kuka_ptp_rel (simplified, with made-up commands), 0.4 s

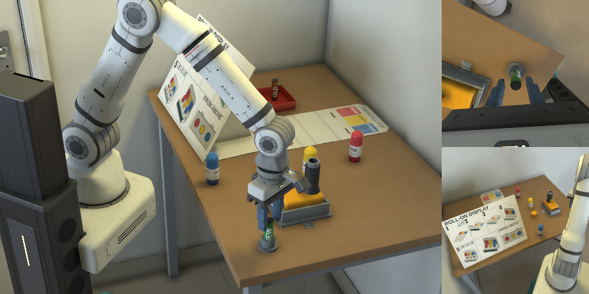R joints 87 22 113 0 46 -162, 82 -472 77, 0 1 -100, -97 26 1, 40. Torso joints 427. Base. Camera -998 -931 1024, 74 40 -54, 47 -88 -1

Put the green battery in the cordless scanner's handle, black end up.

PTP_REL {A1 0.11, A2 0.19, A3 0.04, A4 0.23, A5 -0.38, A6 -0.27}
